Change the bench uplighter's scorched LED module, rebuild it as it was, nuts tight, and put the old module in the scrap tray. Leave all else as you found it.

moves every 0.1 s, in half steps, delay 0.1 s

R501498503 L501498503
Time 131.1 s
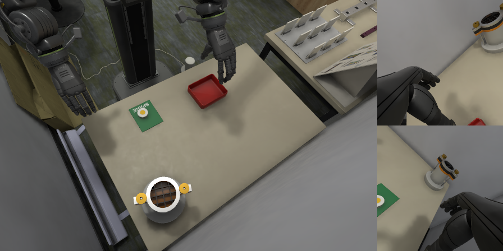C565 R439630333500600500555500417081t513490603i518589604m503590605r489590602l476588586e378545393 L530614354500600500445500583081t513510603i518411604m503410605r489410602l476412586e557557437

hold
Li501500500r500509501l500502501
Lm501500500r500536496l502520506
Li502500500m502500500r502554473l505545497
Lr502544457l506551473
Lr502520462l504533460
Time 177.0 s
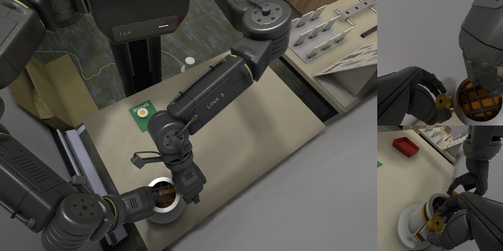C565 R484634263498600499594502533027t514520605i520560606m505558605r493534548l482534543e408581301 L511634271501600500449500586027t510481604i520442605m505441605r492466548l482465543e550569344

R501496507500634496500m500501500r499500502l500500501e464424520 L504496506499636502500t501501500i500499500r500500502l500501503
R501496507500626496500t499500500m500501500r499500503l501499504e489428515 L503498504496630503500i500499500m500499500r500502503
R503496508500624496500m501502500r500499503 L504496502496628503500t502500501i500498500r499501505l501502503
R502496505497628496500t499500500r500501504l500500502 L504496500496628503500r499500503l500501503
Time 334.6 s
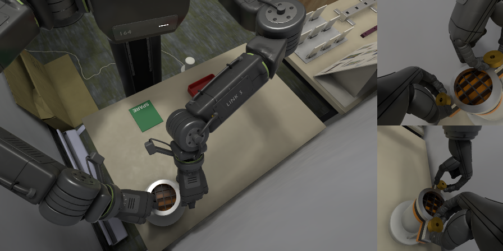C565 R485633262497600500599503484018t511524604i520555606m505553605r491536547l482535543e401578302 L511634269501600501486499599018t514476604i520445605m505445606r492464547l482465543e556570347

R497498505500626496500e500464504 L500498504499626502500t499487496m500511496
R497498505497628496500 L500498504496626503500
R497498505496630498500 L501498503496630503500
R500498504496634498500e568484482 L503498504498634504500
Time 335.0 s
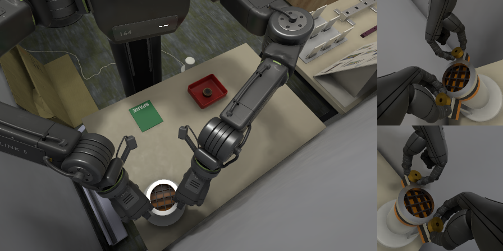C565 R484634263499600502563502423018t511524603i520555606m505554605r491536547l482535543e399571304 L512634269501600501555498583018t513476604i519446605m505444606r492464547l482465543e564576350

R500496504496626498500t504511498i498489497m500493498e586474481 L501498503498626504500
R498496504496590500500 L500498504497590505500
L499496506497550505500
R500498504497520501500t503513496m500495498
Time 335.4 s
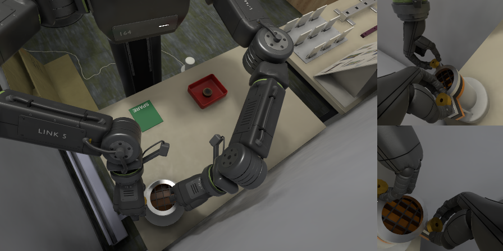C565 R484633263500600501506501400019t512523604i520555606m505553605r491536547l482535543e410568301 L512634269500600500594500535018t514477604i520446605m505446605r492464547l482465543e557587346

hold
hold
hold
Ri499491497 Lt498486496i499505499m500509497
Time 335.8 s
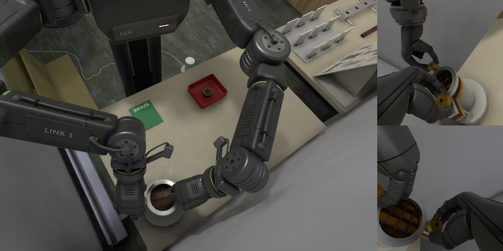C565 R484633263500600500501500400018t512523604i520555606m506553605r491536547l482535543e412567301 L512633269500600500595501530018t513477604i519446605m505445606r492464547l482465543e555588346

Rt501506499i499496499m500498499 L500498504t499493498i500502499m500504498
R502498505500498500500t500499500i499500500m500501500 L501498503500498500500t501500500i500499500m500500499
R503498504500494500500i500501500 L501498503500494500500t501501500m500499500
R503498504500482500500t500498500i500501500m500501500 L502498501500482500500t500501500i500498500m500499500e508492502
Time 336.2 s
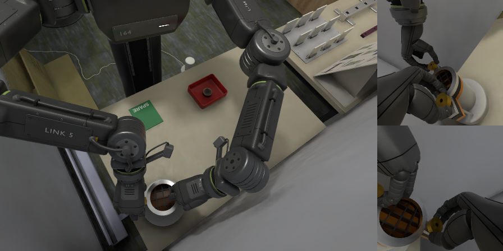C565 R484633263500600500501500400021t512522604i520556606m506554606r491536547l482535543e412567301 L512633269500600500595500531021t513478605i520445605m505444605r492464547l482465543e555588346

R503498504500446500500t500498500i500502500m500502500e465500508 L504498502500446500500t500502500i500498500m500498500
R502498505500406500500t500497500i500503500m500503500 L504498502500406500500t500503500i500497500m500497500
R502498505500380500500t500496500i500505499m500507499r500500502l500500502 L503498504500382500500t500504500i500495500m500495500r500502502l500501503
R499498506500370500500t501498500i500503499m500507499r500500503l501498504 L501498507499374502500t500502500i500496500r500502505
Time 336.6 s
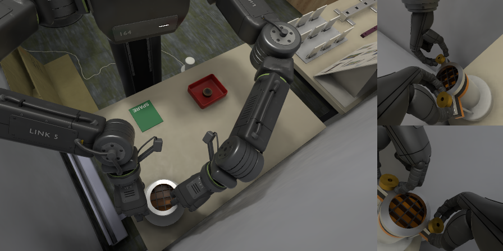C565 R485634263499600501535501406027t512519604i520559606m505558606r491536547l482535543e407567302 L512634269501600500579499561027t513481605i520442605m505442606r492464547l482465543e560584348

R498498504501370498500t501499500r501497504l500499503 L498498508498374504500r500501504l500502505e493404506
R498496499499374497500m500501500r500498505l501498504 L497498505498376504500r500500503
R500496496500372496500m500498500r500500503l500499503 L498498504496374503500i500500501r500500502l500501503
R500496496498368495500r500501503l500499503 L502498501497368501500
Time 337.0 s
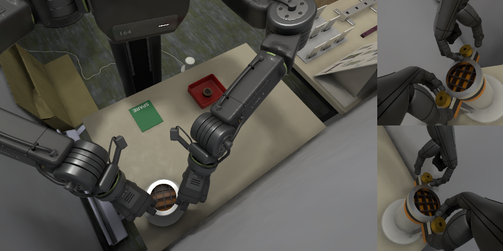C565 R484634264497600501589503454032t513518604i520561605m505563605r492534552l482533547e399570304 L512634270501600501520499598031t513482605i520438605m505438606r492466552l482467548e562570350

R500496500501360494500r500500502 L502496501496360498500i500501500r500500502e409482464
R501496503501356494500e584552473 L500496500496358498500l501500501
R504496506501378494500 L498494504496380498500r500500502e413526463
R506496507501422494500r500500501 L497496505498424499500
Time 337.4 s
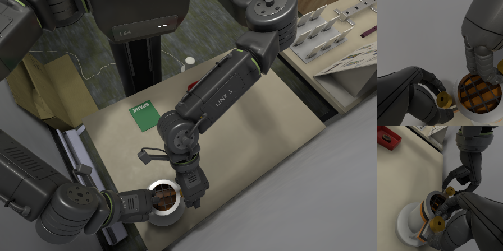C565 R484634263498600500596502529032t513518604i520562605m505562605r492534555l482533550e405580301 L512634269500600500447500585031t513482605i520439605m505438606r492466554l482467550e549565345

hold
R502496505500486500500 Lr500500501
hold
hold
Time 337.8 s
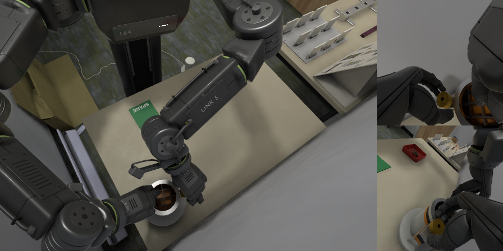C565 R484633263500600500586500552032t513518604i520562605m505561605r492534555l482533550e412582300 L512633270500600499428500570031t513482605i520439605m505438606r492466555l482467550e543568342

hold
Rt500502500i500498500m500498500 Lt499497500i500503500m500504500
Rt500504500i500496500m500495500 Lt499495500i500505500m500506500e503512499
R500498504500502500500 L503498504t500495500
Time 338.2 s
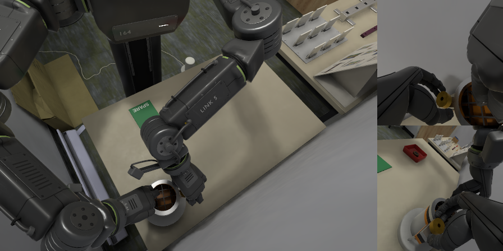C565 R484633263500600500585500552030t513519604i520561605m505560605r492534555l482533550e413582300 L512633269500600500428500570028t513481605i520441605m505440606r492466555l482467550e543568342

R501498503500504500500t500504500i500496500m500495500 L503498504500502500500t500499500i500501500m500501500
R501498503500512500500t500503500i500496500m500501500 L501498503500510500500t501496499i500502499m500502499r500500499e511514501
R501498503500524500500t500499500i500501500m500499500 L501500503500524500500t501489497i499505499m500505498r500500498l500500498
R501500503497560501500t500505499i500499500m500496499r500500499 L501500503500560500500t502483495i499508498m500508497r500500497
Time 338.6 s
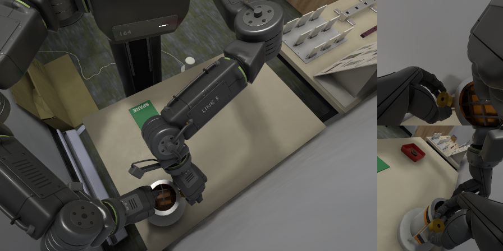C565 R484633263500600500587500549022t513522604i520556605m506558605r492534555l482533550e412582300 L512633269500600500430500572021t513477604i520443605m505444605r492466555l482467550e544570342

R500500504497596501500t501511497i499496499m500493498r500500497l501500498 L501498503500596500500t501485495
R500498504500622500500t501512497e427456523 L501498503499622502500t501484495i499510497m500508497r500500498l501500498e588504537
R500498504499632497500t501511497i499495499m499492497 L501498503499632502500r500500498
R500498504500632496500t501512496i499494498m499491496r500500498l501500498 L501498503499632502500r500500498l501500498
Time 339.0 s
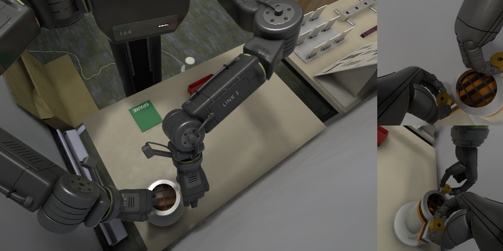C565 R484634263498600500600502498020t513525604i520556605m506557605r492534553l482533548e403578302 L512634269500600501476499597018t513475604i520443605m505445605r492466552l483467547e554571346

R502498505500626496500t501513496i499493498r500500498e493446510 L501498503497628501500r500500498l500500498
R500498504499624497500t500513496r500500498l501500498 L500498500496626503500
R501496503497628496500m500491497r500500498l500500498 L500498500498626504500r500500498l500500498
R502496501496632498500t500512496r500500498 L499498502498630504500
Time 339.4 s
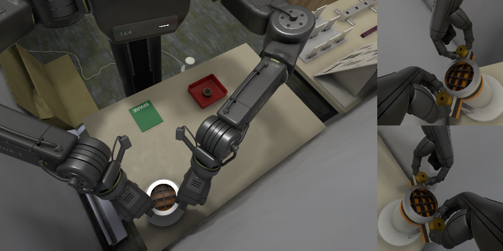C565 R485634264498600502573503432019t513526603i520556605m505557605r492534551l483533546e399569304 L512634269501600501547499588018t513475604i520443605m505445605r492467550l483467545e564576350

R502496501496636498500e580486480 L499498502498634504500e433566464
R500496500496612498500r500501498l500501499 L496498503498612504500r499499499l500499499
R499496502496570500500 L497498505497572505500
L497498505
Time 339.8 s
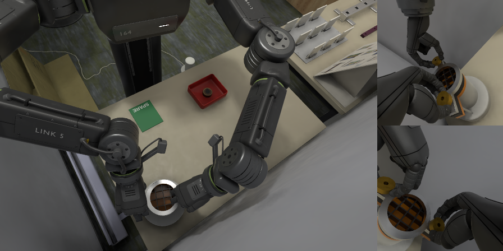C565 R485634263500600501513501401019t513525604i520556605m506557605r492534549l482533544e409566302 L512634269500600501592499538018t513475604i520443605m505446605r492466548l482467544e557586347

Rt500508498i500497499m499495498r500501499l500501499
Rt500510497i500496499m499494498 Lr500499499l500499499
Rt500512497i499495499m499493498
Rt500514496i499494498m500492497r499501499l500501499
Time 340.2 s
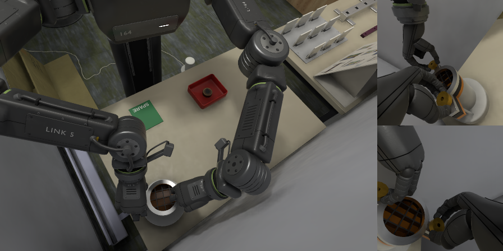C565 R485634263500600500504500400020t513524604i520556605m505557605r492535548l482534543e412566301 L512634269499600500595501530018t513476604i520444605m505446605r491465548l482466543e554588345

Rt500510497i499496499m500494498r500501499 Lt501489497i499507498m500505498
Rt500503499i500499499m500498499r500499500l500500501 Lt500497500i500502500m500502500
Rt500499500i500501500m500501500r500499501l500499501 L500496504498498499500t500501500i500499500m500499500
R499498502501494498500t500498500i500501500m500502500 L500498504498494499500t500501500i500498500m500499500
R499498502501480498500t500498500i500502500m500502500e489498504 L500498504498480499500t500501500i500498500m500498500e516492508
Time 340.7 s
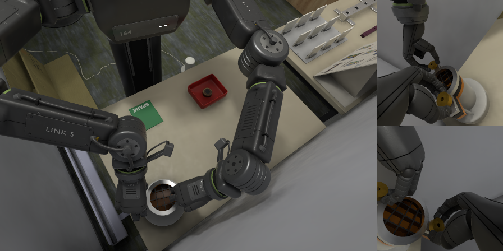C565 R485633263499600500504500400021t514524604i520557605m505558605r492535548l482535543e412566301 L512634269499600500595501530021t513477604i520443605m505445605r492465547l482465543e554588345

R499498502500442500500t500498500i500503500m500502500 L501498503501442498500t500502500i500497500m500498500
R500498504500404500500t500498500 L503498504501404498500t500503500m500496500
R500498504500380500500i500501500e435508516 L502498505500380500500t500503500i500499500r500501501l500501501e552428531
R497498505501370498500t500498500r500500501l501500501 L498498508498372504500r500502503
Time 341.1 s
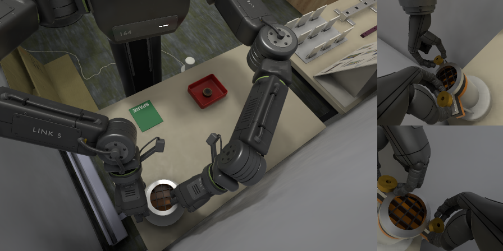C565 R485634263499600501530501405027t514521604i520560605m506560605r492535548l481534544e407566302 L513634269502600501584498555026t512479604i520440605m505442605r492465547l482465543e560584348

R497498501499372497500t499498500 L497498507497374505500m500499500r500501505l500501504
R498496499497374496500r500500502l500500501 L497498505498376504500t500501500i500499500m500499500
R500496496498374495500l500500501 L498498504497372501500r500500503
R501496498500368496500l500500501 L501496503497366501500l501501504e424464469
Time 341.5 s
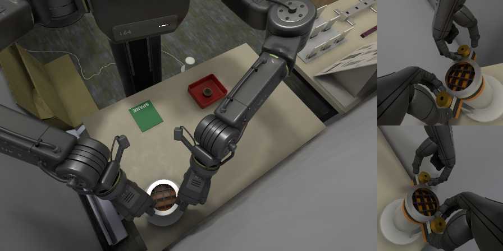C565 R484634264497600501586503449029t513519604i520560605m505561605r492535549l482534544e399569304 L512634269501600501527499596029t512481604i520440605m505439605r492467552l482467546e562570350

R502496501501362494500r500499501 L502496501496360500500r500500502
R503496504501358494500 L500494500496358498500
R504496506501384494500 L499496502496384498500r500500502e413528463
R504496506501426494500i500500501r500500501l500499502 L497496505499428497500
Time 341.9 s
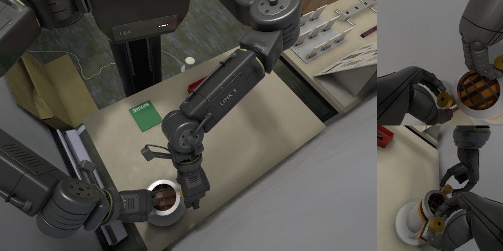C565 R484634263498600500598502522029t513519604i520560605m505561605r492534551l482534545e405580301 L512634269500600500453500588030t512482604i520439605m505439605r492467554l482468550e549565345

R504496506501466498500i500501501r500500502l501499502
Rt500499501m500501500r500500504l501499503 L501498507
hold
hold
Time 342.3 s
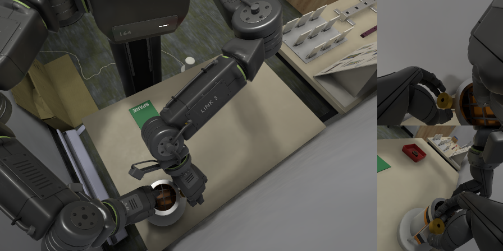C565 R484633263500600500586500552030t513518604i520561606m505561605r492534553l482533548e412583300 L512633269501600500428501570030t512482604i520439605m505439605r492467555l482468550e543568342

Rt500503500i500495500m500496500r500500501l500500502 Lt500497500i500503500m500503500
Rt500506500i500493500m500495500 Lt500495500i500505500m500505500e502516496
Rt500506500m500495500l500500501 Lm500505500
R500500504500504500500t500502499i499498499m500499499 L501498503499504502500t500496500i500505500m500504500e508520497
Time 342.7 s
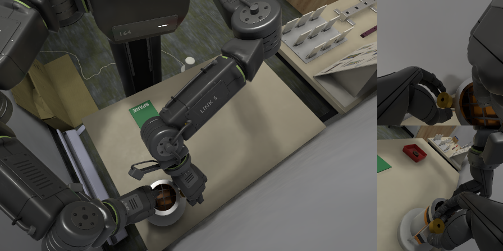C565 R484633263500600500586500552025t513520605i520557606m506559605r492534555l482533550e413583300 L512633269501600500428501569026t512480604i520441605m505441605r492467555l482468550e543568342

R499500502500512500500t501507498i499496498m500497498r500500499l500500499 L501498503499510502500t501496499i499501499m500501499
R499500502500524500500t501514496i499493498m499494498r500500497l500500498 L501500503500524500500t501491498i499503499m500502499r500499498l500500498
R499498502497560501500t502517495i499491498m499492498l501500498 L501500503500560500500t501488497i499504499m500504498r500500497
R500498504497596501500l501500498e432468518 L501500503500596500500t501488497l501500498
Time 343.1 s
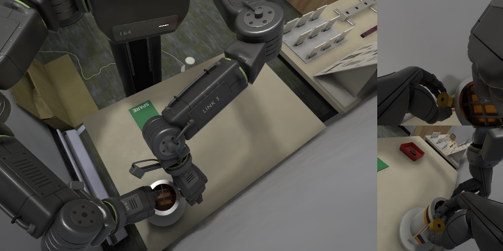C565 R484634263500600500588500547021t512523604i520555605m505557605r492534554l482533549e411583300 L512634269500600500432500573022t513478604i520443605m505444605r492467555l482468550e545570342

R501498503498622499500i498489497m500491497r500500498l501500498 L503498504499622502500t500487496i500505499m500505498r500500498l501500498
R501498503499632497500r500500498 L503498504499634502500t500486496i499506498m500506498r500500498e586512538
R501498503500632496500r500500498l500500498 L504498502499632502500t500486496i499507498r500500498l500500498
R500498504500626496500r500500498l500500498e490446511 L502498501497628501500i499508498r500500498l500500498
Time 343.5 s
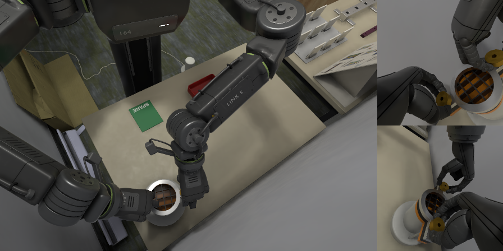C565 R484634263498600500599502488019t513525604i521556606m505556605r492534551l483533547e400576303 L512634269500600501485499599020t514476604i520443605m506444605r492467552l483468547e558571348

R500498504499624497500 L503498499496626503500t499487496m499508497r500500498
R501498503499628497500r500500498l500501498 L503498499496628503500
R502498501496632498500 L501496498496632503500r500499498l500499499
R502498501496636498500e580486480 L501498498498636504500e432568466
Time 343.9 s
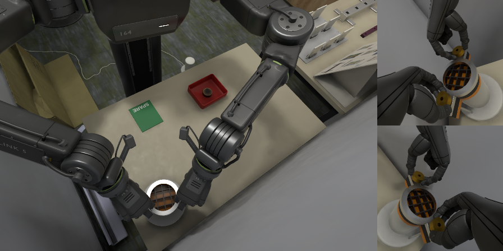C565 R485634264499600502567503426019t512525604i521556606m505557605r492534549l482533545e401568304 L512634269502600501555498584019t514476604i520443605m505444604r492467549l482468545e564578350

R500498500496612500500r500501499l500501499 L499498502497612505500
R499496502496570500500 L498498504499572506500t497486496m500506498r500499499l500499499
L498498504
Rt501510498i498492498m500496499r499501499 L498496504499512502500
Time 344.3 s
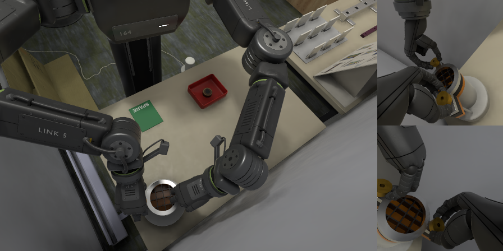C565 R485634263501600501509501400019t512524604i521555606m505556605r492534548l482534543e411566301 L512634269501600500594499535019t514476604i520443605m505444604r492466548l482466544e555587346

hold
R499498502t501511497i498491497m500495498 Lt497486495i499507498r499499499l500499499
Rt501509497i499493498m500496498r500501500 Lt498490497i499505499m500505499
Rt500503499i500498499m500499499r501500500 Lt500497500i500501500m500501500r500500501l500500501
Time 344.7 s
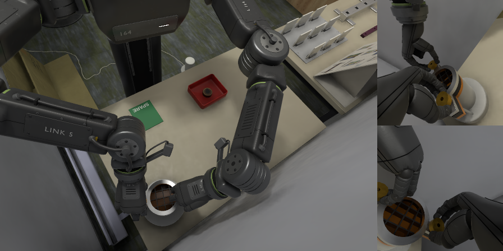C565 R485634263500600500504500400020t512524604i520556606m505556605r491535547l482535543e412566301 L512634269500600500595500530019t513476604i520444605m505444605r492465547l482465543e554588345

Rt500499500i500501500m500501500 L499498502500498500500t501501500i500499500m500499500r501501501l500501501
R499498502500494500500t500499500i500502500m500502500r500499500 L499498502500494500500t501501500i500499500
R499498502500480500500t500498500i500502500m500502500 L501498503500480500500t500502500i500498500m500498500e516492508
R498498504500442500500t500498500i500503500m500503500 L503498504500442500500t500502500i500497500m500497500
